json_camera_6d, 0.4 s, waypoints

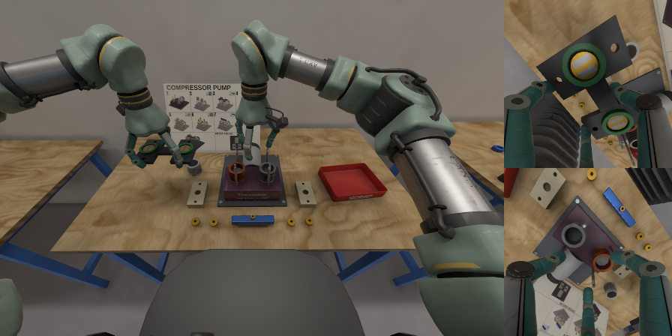R 5 -65 505, 0 70 71, -97 18 -18, 76, tips 0 -46 147, 40 23 146, -40 23 147. L -248 -36 480, 0 70 71, -1 -71 70, 92, tips 0 45 150, 49 -32 147, -48 -33 148. Base. Head 0 45. Camera 530, 0 -70 -71
{"right": {"position": [0.005, -0.065, 0.505], "rotation": [0.252, 0.689, -0.680, -0.968, 0.180, -0.175], "gripper": 0.076, "thumb": [0.000, -0.046, 0.147], "index": [0.040, 0.023, 0.146], "middle": [-0.040, 0.023, 0.147]}, "left": {"position": [-0.248, -0.036, 0.480], "rotation": [-1.000, 0.011, -0.004, -0.011, -0.712, 0.702], "gripper": 0.092, "thumb": [0.000, 0.045, 0.150], "index": [0.049, -0.032, 0.147], "middle": [-0.048, -0.033, 0.148]}, "base": [0.000, 0.000, 0.000], "head": [0.001, 0.787]}

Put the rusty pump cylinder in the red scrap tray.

{"right": {"position": [-0.050, -0.038, 0.533], "rotation": [0.006, 0.717, -0.697, -1.000, -0.001, -0.009], "gripper": 0.076, "thumb": [0.000, -0.046, 0.147], "index": [0.040, 0.023, 0.146], "middle": [-0.040, 0.023, 0.147]}, "left": {"position": [-0.250, -0.037, 0.478], "rotation": [-1.000, 0.006, -0.008, -0.010, -0.713, 0.701], "gripper": 0.077, "thumb": [0.000, 0.028, 0.147], "index": [0.048, -0.025, 0.147], "middle": [-0.044, -0.022, 0.149]}, "base": [0.000, 0.000, 0.000], "head": [0.003, 0.785]}
